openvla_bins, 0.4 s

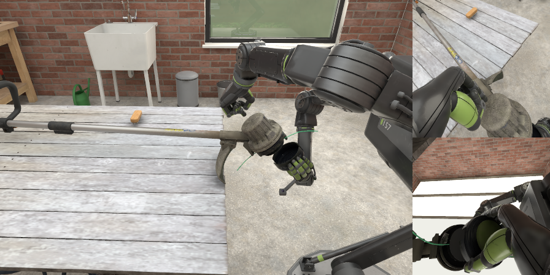R 262 70 929, -65 -67 -35, 16 33 -93, 96, tips 15 -8 124, 21 103 125, 4 102 126, -12 100 122, -28 96 107. L 116 -74 862, 43 68 59, 82 -3 -57, 0, tips 21 -44 80, 17 -48 124, 6 -43 74, -10 -40 66, -22 -39 60. Camera 620, 0 -85 -52

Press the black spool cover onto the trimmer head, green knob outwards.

103 116 124 128 128 128 214 129 127 128 128 128 128 128 128 128 128 127 128 128 128 128 128 129 134 127 127 124 0 128 128 128 128 128 128 128 128 128 128 128 128 128 128 128
